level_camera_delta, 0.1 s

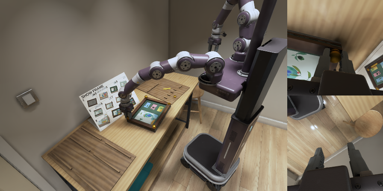R 545 552 1286, -1 100 0, -48 -1 87, 50. L -190 809 829, -1 100 0, -90 -1 43, 23. Base. Camera 870, -6 60 80, 100 9 0

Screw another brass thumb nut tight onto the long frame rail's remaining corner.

R500500500500500500500 L501501500500539500490
